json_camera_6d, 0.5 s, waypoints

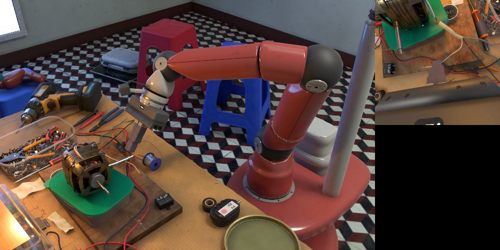R -143 55 970, -43 89 16, -65 -43 62, 0. Camera 673, -2 -82 -57
{"arm": {"position": [-0.143, 0.055, 0.970], "rotation": [-0.621, -0.166, -0.766, -0.653, -0.431, 0.623], "gripper": 0.000}}

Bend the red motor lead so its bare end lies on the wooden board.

{"arm": {"position": [-0.141, 0.052, 0.984], "rotation": [-0.444, -0.084, -0.892, -0.842, -0.303, 0.447], "gripper": 0.015}}
